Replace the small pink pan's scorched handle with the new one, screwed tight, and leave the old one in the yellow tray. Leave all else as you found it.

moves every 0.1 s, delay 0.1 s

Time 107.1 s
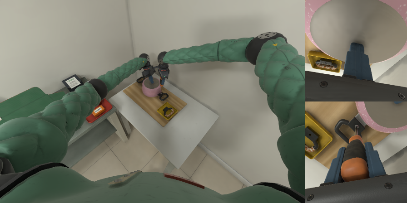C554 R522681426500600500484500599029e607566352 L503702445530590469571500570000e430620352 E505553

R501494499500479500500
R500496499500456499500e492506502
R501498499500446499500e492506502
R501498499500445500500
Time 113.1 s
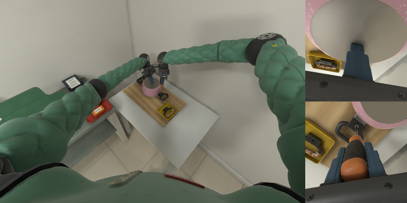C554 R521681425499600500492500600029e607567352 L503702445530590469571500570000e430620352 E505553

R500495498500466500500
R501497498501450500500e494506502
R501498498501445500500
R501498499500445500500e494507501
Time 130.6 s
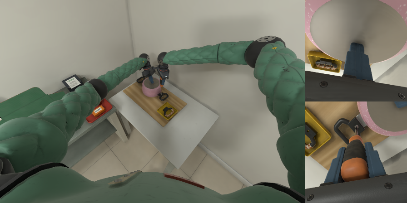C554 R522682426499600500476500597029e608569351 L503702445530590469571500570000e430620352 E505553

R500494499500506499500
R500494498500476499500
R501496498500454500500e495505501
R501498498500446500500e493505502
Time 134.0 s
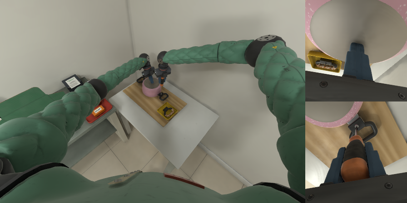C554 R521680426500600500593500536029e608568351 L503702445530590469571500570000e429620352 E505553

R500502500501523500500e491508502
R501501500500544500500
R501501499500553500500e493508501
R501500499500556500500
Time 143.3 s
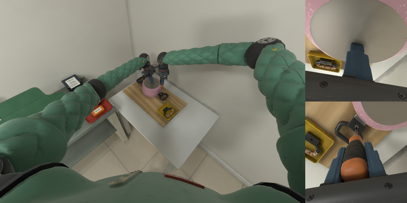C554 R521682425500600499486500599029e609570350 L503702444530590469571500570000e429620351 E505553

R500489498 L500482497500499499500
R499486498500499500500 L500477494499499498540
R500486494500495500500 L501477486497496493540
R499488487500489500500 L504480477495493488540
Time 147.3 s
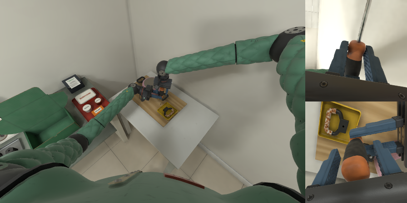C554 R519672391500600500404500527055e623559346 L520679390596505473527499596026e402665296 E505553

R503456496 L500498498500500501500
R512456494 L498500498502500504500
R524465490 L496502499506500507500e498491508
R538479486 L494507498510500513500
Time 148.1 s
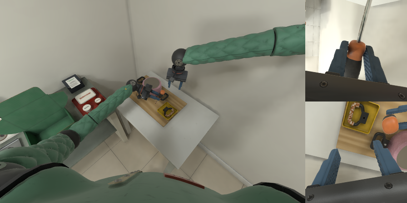C554 R540650383500600500404500527055e645544332 L516683389590536475531489594026e391658301 E505553

R554499479e539501464 L484511498515505525500
R552500479e534504465 L483512498514506525500
R548498481e532501465 L482510498514507525500
R536498487e520501476 L482509498513508525500
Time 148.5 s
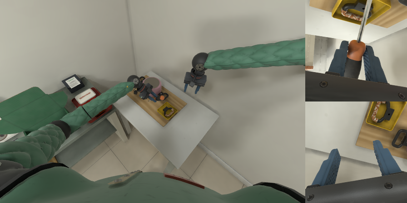C554 R561650375499600500404500527055e663543315 L510688389571567481542482589026e382648310 E505553

R522500491e512502486 L482510498512509526500
R509498496 L482509499511509526500
L481508499510509526500
R498500499 L482512498509509524500
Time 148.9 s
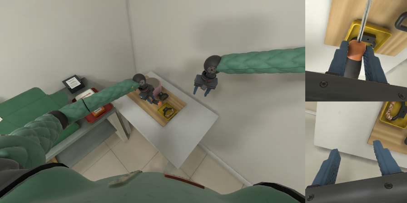C554 R575651370499600500404500527055e670544306 L502695389534594491561485578026e380639319 E505553

L484515499507508522500
L489526498505506516500
L494538498503503510500
L497544498
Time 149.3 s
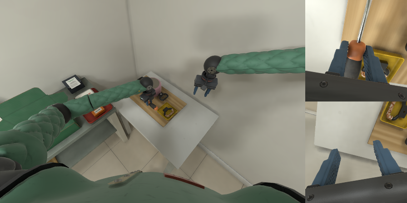C554 R575651370500600500404500527055e670544305 L496703389504600500572498569026e384636325 E505553

L498542499
L499534498500501500500
L499524499
L499514500
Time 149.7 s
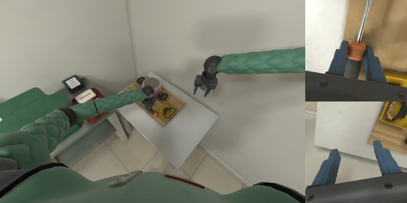C554 R575651370500600500404500527055e670544306 L495720389500600501573500569026e389641323 E505553

L499507499
L499502499
hold
hold
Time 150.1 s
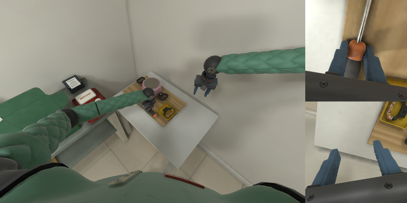C554 R575651370500600500404500527055e670544306 L495725389500600501573500568026e390642323 E505553

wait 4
R498498499
hold
hold
hold
L499499499
hold
R499498499
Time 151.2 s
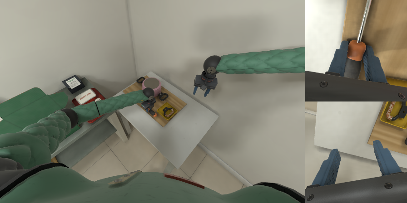C554 R574651371500600500404500527055e670544306 L495725389500600501573500568026e390642323 E505553

hold
L499498499
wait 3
L499498499500500500514
L499498499500500500510
hold
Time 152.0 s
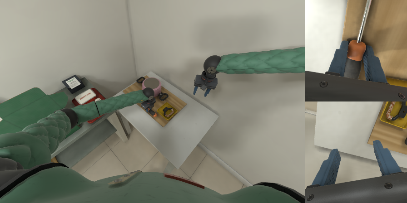C554 R574651370500600500404500527055e670544306 L495725389500600501573500568026e390642322 E505553

hold
hold
L500497499
L500492499
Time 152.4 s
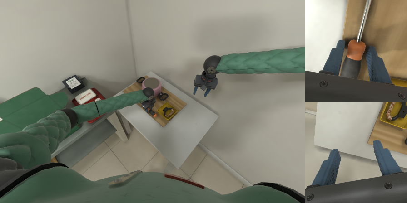C554 R574651370500600500404500527055e670544306 L495725389499600501573500568036e390642323 E505553

L499482498
L497472498500500500524
L494463497
L491456495
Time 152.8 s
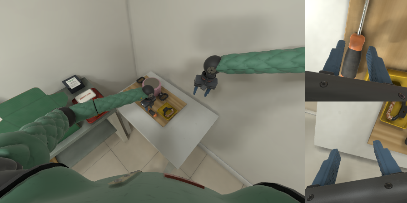C554 R574651370500600500404500527055e670544306 L494716388499600501573500568036e388640323 E505553

L488451493
L486449492
L486451493
L487456494
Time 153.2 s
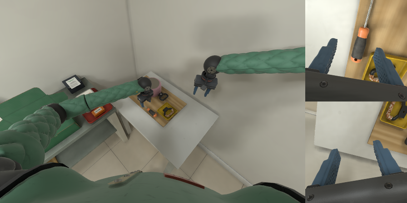C554 R574651370500600500404500527055e670544306 L489695386500600501573500568060e380634324 E505553

L490468495
L494479496
L497491498
hold
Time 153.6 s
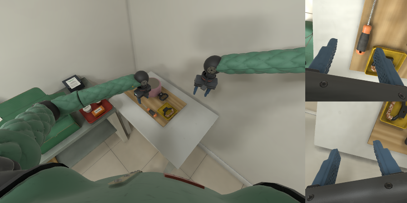C554 R575651370500600500404500527055e671544306 L486683384500600501573500568060e374629325 E505553

hold
L499498499
hold
hold
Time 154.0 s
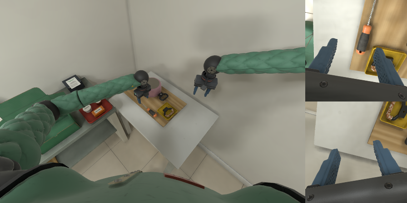C554 R575651370500600500404500527055e670544306 L486683384499600501573500568060e374628325 E505553

L498499499
L497499499
hold
hold
hold
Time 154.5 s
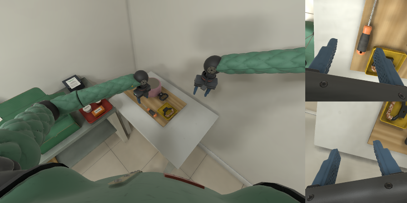C554 R575651370500600500404500527055e670544306 L485683384499600501573500568060e374628325 E505553

hold
hold
hold
hold
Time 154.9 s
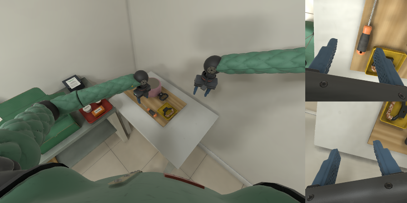C554 R575651370500600500404500527055e670544306 L485683384499600501573500568060e374628325 E505553

hold
hold
hold
hold
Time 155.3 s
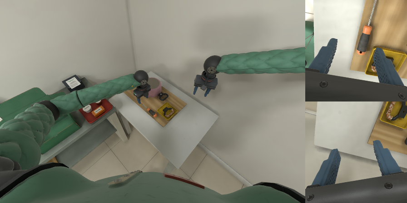C554 R575651370500600500404500527055e670544306 L485683384499600501573500568060e374628325 E505553

done
